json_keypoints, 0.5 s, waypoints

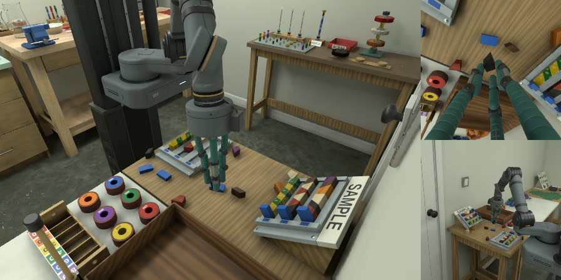R 543 -172 77, 15 -9 -98, 25 97 -5, 27. Base. Camera 829 -522 531, -52 61 -59, 76 64 -1
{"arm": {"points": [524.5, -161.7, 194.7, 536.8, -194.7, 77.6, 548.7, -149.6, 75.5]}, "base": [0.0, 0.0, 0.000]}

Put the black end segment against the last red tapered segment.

{"arm": {"points": [404.1, -108.1, 192.2, 393.5, -141.7, 75.6, 427.0, -116.5, 72.9]}, "base": [0.0, -0.4, 0.000]}
